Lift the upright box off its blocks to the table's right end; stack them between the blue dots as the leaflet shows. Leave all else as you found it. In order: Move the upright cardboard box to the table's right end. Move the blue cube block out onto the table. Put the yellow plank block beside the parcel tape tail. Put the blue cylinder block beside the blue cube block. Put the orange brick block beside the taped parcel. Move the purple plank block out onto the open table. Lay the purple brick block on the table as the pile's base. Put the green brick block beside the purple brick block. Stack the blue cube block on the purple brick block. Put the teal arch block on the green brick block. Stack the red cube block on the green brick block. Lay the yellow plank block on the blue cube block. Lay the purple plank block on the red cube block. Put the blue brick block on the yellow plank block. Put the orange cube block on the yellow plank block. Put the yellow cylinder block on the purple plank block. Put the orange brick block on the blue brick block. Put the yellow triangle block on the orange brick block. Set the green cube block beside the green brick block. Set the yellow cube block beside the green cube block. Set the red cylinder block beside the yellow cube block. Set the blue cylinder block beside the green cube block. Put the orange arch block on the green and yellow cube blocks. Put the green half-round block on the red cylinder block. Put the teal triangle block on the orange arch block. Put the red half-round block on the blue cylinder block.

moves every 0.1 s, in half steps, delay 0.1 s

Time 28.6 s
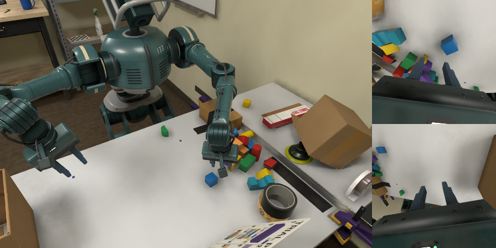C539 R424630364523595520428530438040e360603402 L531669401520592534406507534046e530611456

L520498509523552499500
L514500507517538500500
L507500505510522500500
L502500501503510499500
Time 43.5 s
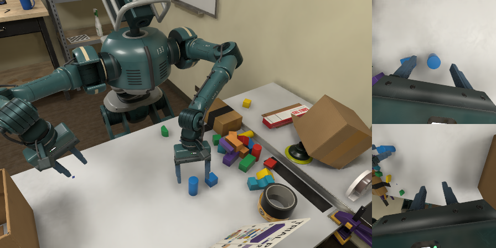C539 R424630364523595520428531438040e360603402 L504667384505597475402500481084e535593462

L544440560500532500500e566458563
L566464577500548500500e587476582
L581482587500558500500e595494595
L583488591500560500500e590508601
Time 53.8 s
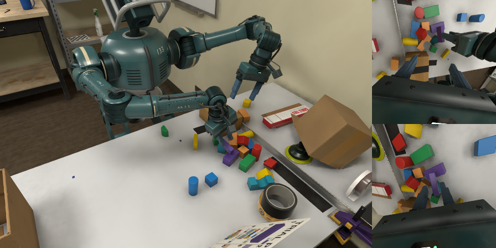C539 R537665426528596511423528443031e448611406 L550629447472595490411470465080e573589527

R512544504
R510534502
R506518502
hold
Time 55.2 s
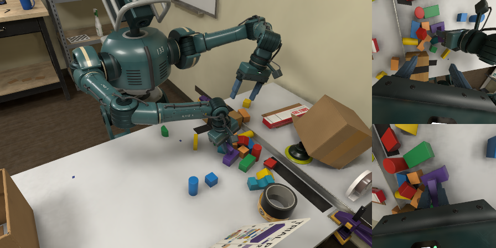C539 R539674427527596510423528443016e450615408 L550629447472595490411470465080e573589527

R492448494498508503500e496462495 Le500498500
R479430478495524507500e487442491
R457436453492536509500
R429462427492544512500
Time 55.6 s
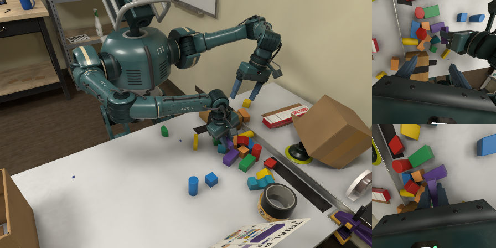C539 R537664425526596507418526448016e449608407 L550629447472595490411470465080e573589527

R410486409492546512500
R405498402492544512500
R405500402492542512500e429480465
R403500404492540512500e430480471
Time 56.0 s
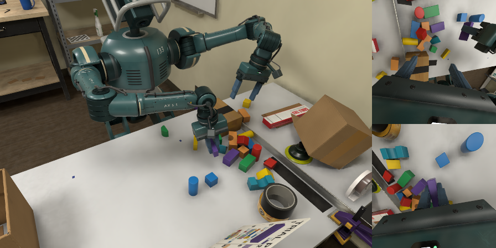C539 R521659408519598494405517475016e436602399 L550629446472595490411470465080e573589527

R403500404492540512500e429486475
R403500404492542512500e433490481
R405504405491542513500e440494485
R404512407491544513500e448496488
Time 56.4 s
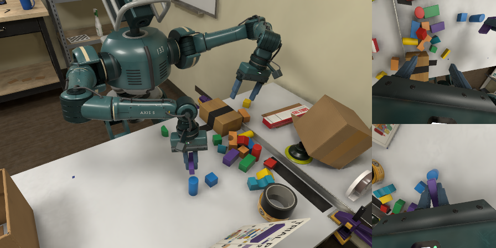C539 R498659385506598483401507508016e418599393 L550629447472595490411470465080e573589527

R417536420491544513500e462510491
R439568441490542510500e485524494
R465582466493530507500
R484570484497516505500
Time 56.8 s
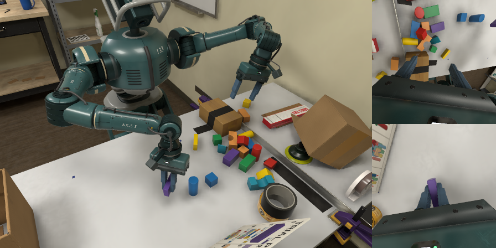C539 R484667371493597478406501534016e413601391 L550629447472595490411470465080e573589527

R496546495
R500522500
hold
hold
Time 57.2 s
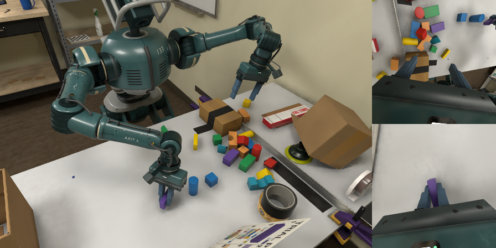C539 R482678369489597477409500541016e415606391 L550629447472595490411470465080e573589527

R504510501494498498500
R506522502491496499500
R505528503494496498500
R500524500
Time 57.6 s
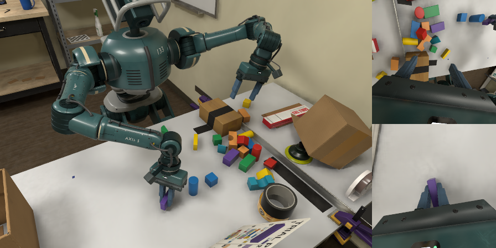C539 R482680370491596473408502539016e415608391 L550629447472595490411470465080e573589527

R498520499
R500514500
R500506500
hold
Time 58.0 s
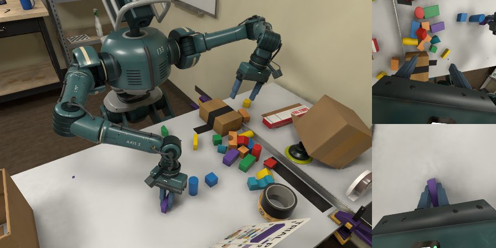C539 R482684369491596473408503539016e415609391 L550628447472595490411470465080e573589527

R500504500 L500500500
hold
R500500500500500500500
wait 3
R500500500500500500515 L500500500500500500468
R500500500500500500513
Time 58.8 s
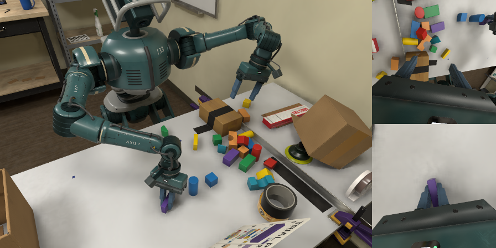C539 R482684370492596473408503539017e415609391 L550628447472595490411470465078e573589527

hold
hold
hold
hold
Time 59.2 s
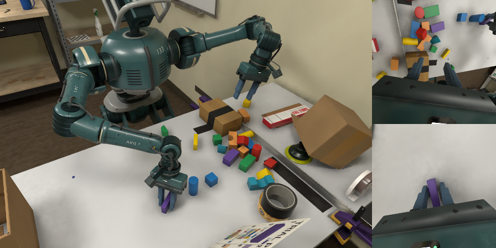C539 R482684370492596473408503539029e415609391 L550628447472595490411470465048e573589527

hold
R502484504499500502500 L497510491499510497500
R503464509 L493524478498526492500
R499436512500496500500 L488542465497544486500
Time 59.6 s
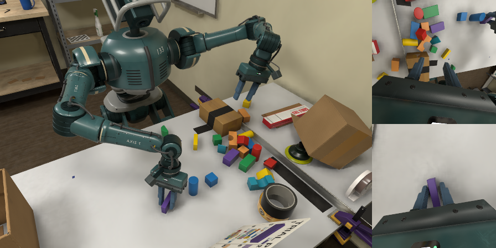C539 R483680370491596473408502539029e415607391 L550631445473596492408472472048e573589524

R488416511504490498500 L484554453497556483500
R459410503509474494500e427454496 L482562446496564481500
R426420495514456490500 L481564443496568481500
R406428488518446488500 L481562443495568479500e482508424
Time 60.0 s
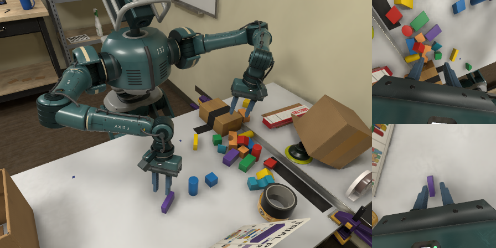C539 R477665371497597476404504527029e408601391 L547641436483598499402483510048e572590513

R401432488518442488500 L482564441495566479500e477510424
R400432489518442488500 L484570445496562481500e477514431
R398430490518442488500 L486578449497558483500e478522436
R398430490520440489500 L489572463496540488500
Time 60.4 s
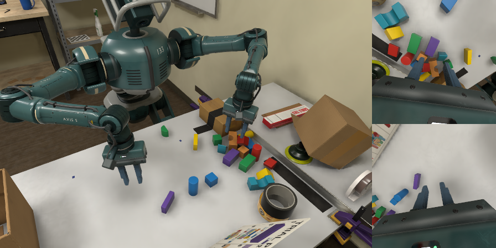C539 R457650369513599490402512487029e380599394 L543656424496600502416496554048e567593497

R399432488520440489500 L495558482497520493500
R399432491518442488500 L501534496
R404436492518446488500 L500512500
R421446491514456490500
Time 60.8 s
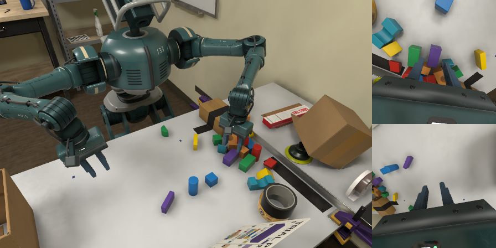C539 R436636367522597510416524451029e363600400 L542666420501600501424500565048e565597491

R443462495512468494500
R468480497507482497500
hold
hold
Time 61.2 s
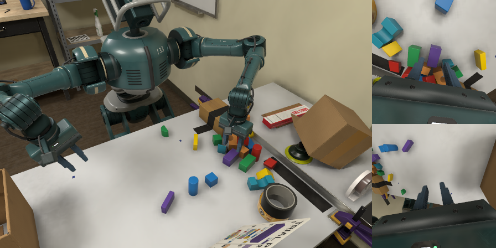C539 R425629366524595521429531437029e359600403 L542666420501600500424500565048e566597491

hold
hold
L496514495501500498503
L491530492
L491544492499500497500
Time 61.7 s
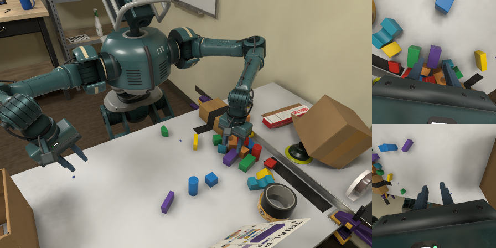C539 R426629366523595521429531437029e360600403 L541668420501600501424500565051e565598490

L495548494499500497500
L497550498
L498548499
L500540500e497514493
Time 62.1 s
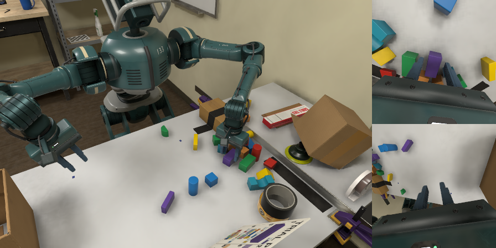C539 R426629366523595521429531437029e360600403 L540678419503600501424501565051e564602487

L500530500
L500514500
L502506501
hold
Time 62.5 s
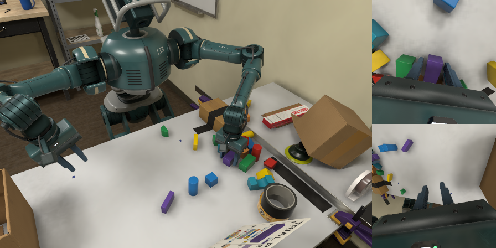C539 R426629366523595521429531437029e360600402 L540683419503600501424502565051e564605486

hold
L500498500500500500460
L500498500500500500460
L500500500500500500460
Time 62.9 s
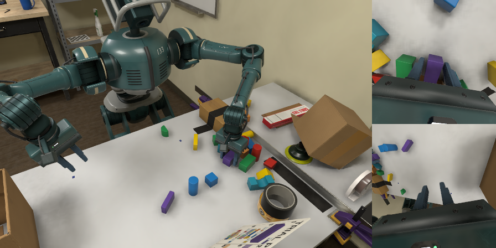C539 R426629366523595521429531437029e360600402 L540683419503600501424502565039e564605486

L500500500500500500461
hold
hold
L500498500
L500484500
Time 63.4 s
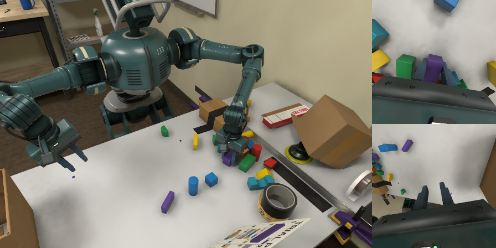C539 R426629366523595521429531437029e360600402 L540683419503600501424501565033e564605486

L498462499
L497432498500502500500
L487416498500504500500
L453420494499510502500e487458491
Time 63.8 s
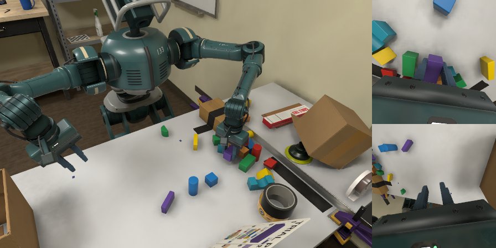C539 R426629366523595521429531437029e360600402 L539670419503600500425502566033e564600488

L416440491501516503500e473460472
L391468485502518501500
L380488483500516500500
L375500484500514500500
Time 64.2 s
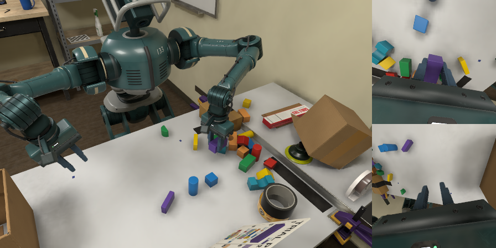C539 R426629366523595521429531437029e360600402 L519662416502600500433501574033e557594479

L375500484502516501500
L376502482502516501500e433496439
L379508482499516502500e429500441
L401534485499516502500e439518451
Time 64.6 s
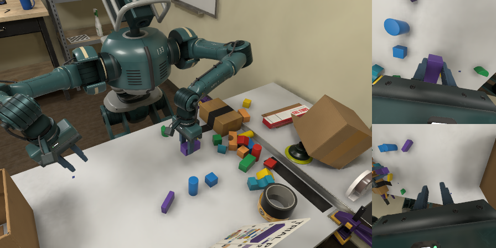C539 R426629366523595521429531437029e360600402 L492663412502600501442500581033e543594466

L429560490499514502500e452536460
L463566494e474536477
L487554498499504502500e487530486
L500530500e498514496
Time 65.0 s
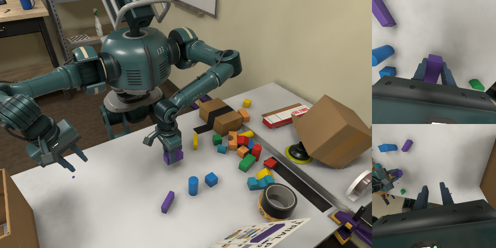C539 R426629366523595521429531437029e360600402 L482675411501600500447500585033e536601460

hold
L500500500
hold
L500502500
L500518500
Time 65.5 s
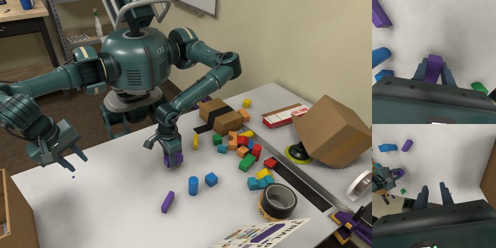C539 R426629366523595521429531437029e360600402 L482676411500600500448500585033e536601460

L500534500499498502500
L499534502
L500522500499500502500
L500512500
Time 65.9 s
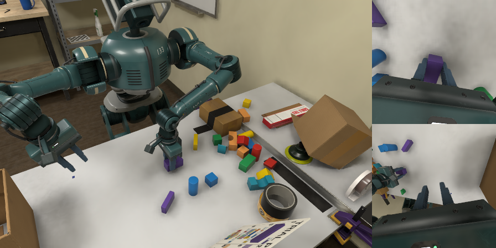C539 R426629366523595521429531437029e360600402 L482682411500600500447500585033e536604460

hold
hold
L500500500
hold
hold
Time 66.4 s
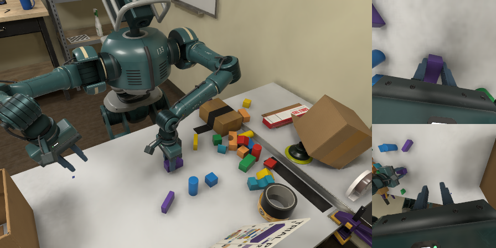C539 R426629366523595521429531437029e360600403 L482682411500600500447500585033e536605460

hold
L500500500500500500517
hold
hold
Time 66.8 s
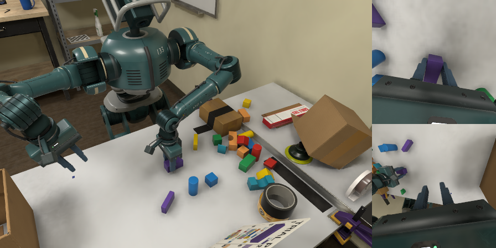C539 R426629366523595521429531437029e360600403 L482682411500600499447500585044e536605460

hold
L500492500
L500470500
L510446502499498502500
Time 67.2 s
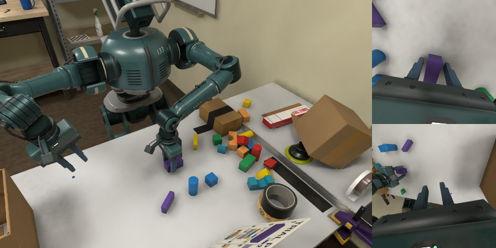C539 R426629366523595521429531437029e360600403 L482680411500600499447500585050e537604460

L534430504498496503500
L566432507497494505500
L601452509495490507500e574476561
L621476511494486508500e585488578
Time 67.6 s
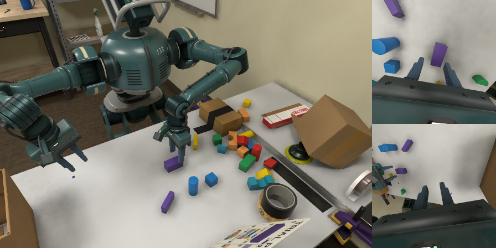C539 R426629366523595521429531437029e360600402 L495667412496600497443501582050e548598469

L631484511492486509500e580498582
L633484512492486509500e573504587
L633482512493486510500e563510585
L631484511493486510500e552512580
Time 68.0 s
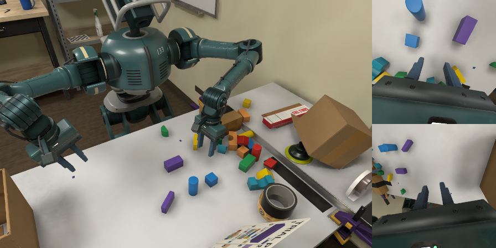C539 R426629366523595521429531437029e360600402 L519664414491599491436501577050e560598482

L631484511492486509500e540508572
L630488509493486507500
L628494508493486507500
L609508505494488508500
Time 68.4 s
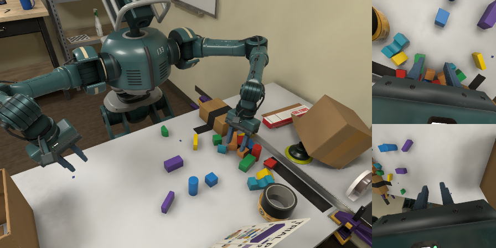C539 R426629366523595521429531437029e360600402 L547661416486598485429501570050e569600497

L566528499497492505500
L526536494
L505524493498498499500
L499508497
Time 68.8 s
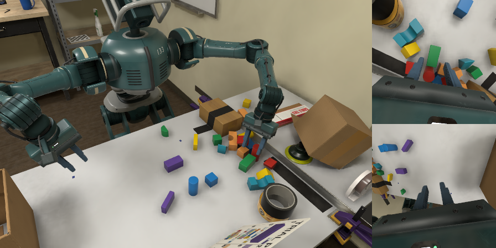C539 R426629366523595521429531437029e360600403 L559667416484597482425500567050e571605502

hold
L500500500
L498510499
L493530493501500498500
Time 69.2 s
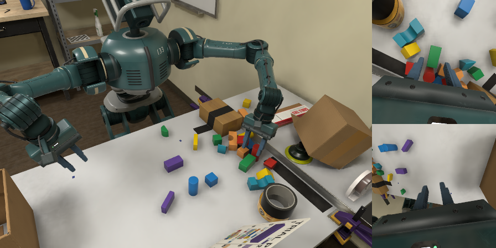C539 R426629366523595521429531437029e360600402 L559667416484597481425500566050e571605502

L488550489e494510481
L486560488
L491554489
L494544491
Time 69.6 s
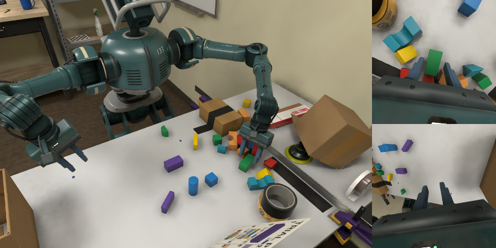C539 R426629366523595521429531437029e360600402 L557677414484597482425500566050e570608499

L495530494
L497516498
hold
hold
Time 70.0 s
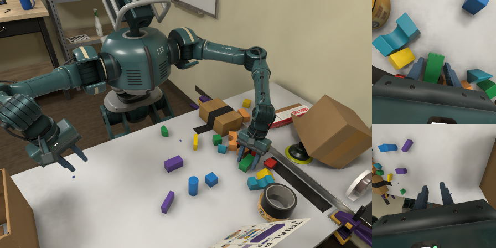C539 R426629366523595521429531437029e360600402 L556683413484597482425500566050e570611497

L500500500500500500460
L500500500500500500460
L500500500500500500460
L500500500500500500463
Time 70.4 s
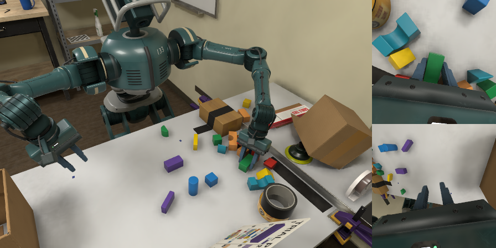C539 R426629366523595521429531437029e360600402 L556683413484597482425500566034e570611497

L500498500
L500484500
L500462500498500499500
L500434500
